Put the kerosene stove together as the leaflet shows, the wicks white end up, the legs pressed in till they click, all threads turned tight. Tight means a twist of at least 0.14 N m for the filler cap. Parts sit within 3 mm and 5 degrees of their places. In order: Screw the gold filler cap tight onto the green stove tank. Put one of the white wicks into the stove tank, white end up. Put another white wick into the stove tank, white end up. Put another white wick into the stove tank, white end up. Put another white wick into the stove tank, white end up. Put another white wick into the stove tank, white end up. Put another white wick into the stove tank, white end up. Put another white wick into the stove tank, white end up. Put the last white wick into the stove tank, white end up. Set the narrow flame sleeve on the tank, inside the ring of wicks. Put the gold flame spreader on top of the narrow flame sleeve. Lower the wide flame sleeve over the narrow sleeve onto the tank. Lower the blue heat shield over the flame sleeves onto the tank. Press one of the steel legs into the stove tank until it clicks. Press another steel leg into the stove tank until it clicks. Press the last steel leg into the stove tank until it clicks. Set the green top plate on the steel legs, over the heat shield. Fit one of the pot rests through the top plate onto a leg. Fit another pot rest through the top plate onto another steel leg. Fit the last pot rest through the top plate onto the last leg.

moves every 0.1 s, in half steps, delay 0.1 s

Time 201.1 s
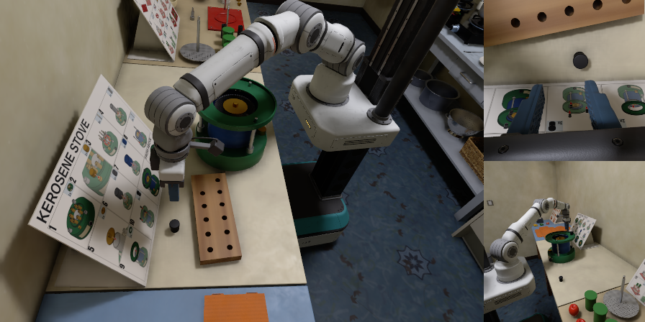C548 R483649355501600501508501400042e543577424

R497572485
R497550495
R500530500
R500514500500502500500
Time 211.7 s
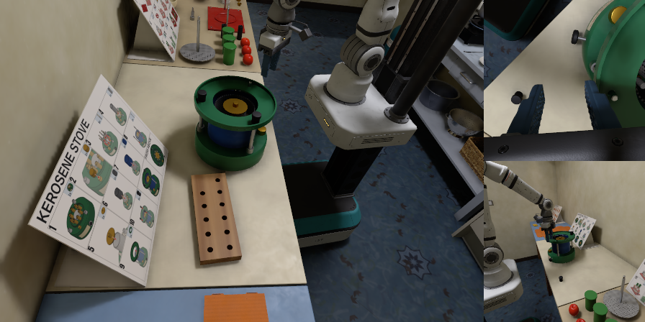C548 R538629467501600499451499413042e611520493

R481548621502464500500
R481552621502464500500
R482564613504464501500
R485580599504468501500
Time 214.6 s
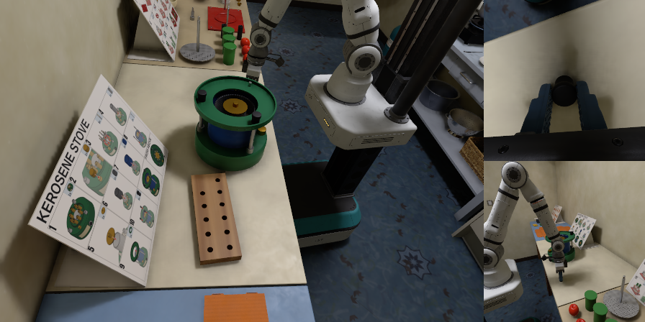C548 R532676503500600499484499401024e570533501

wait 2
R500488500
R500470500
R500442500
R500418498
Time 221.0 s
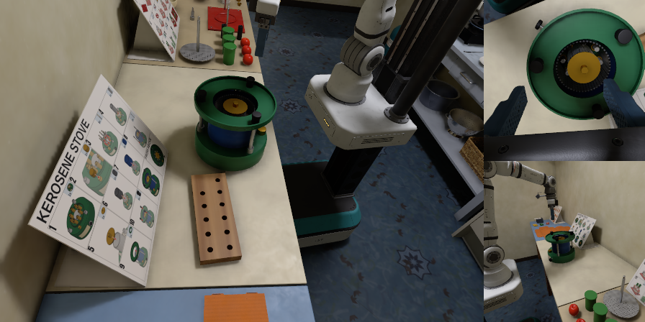C548 R527595438501600500483500401080e604521486

hold
hold
hold
hold
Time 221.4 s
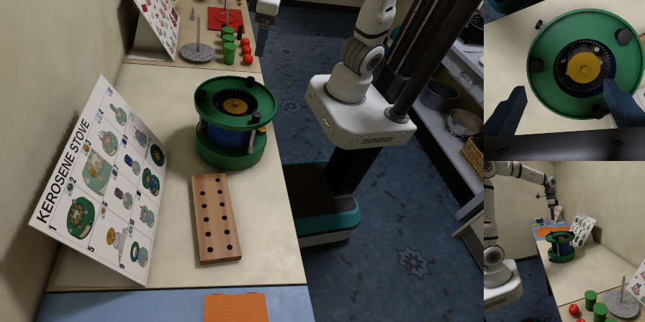C548 R527595438501600500483500401080e604521486

done
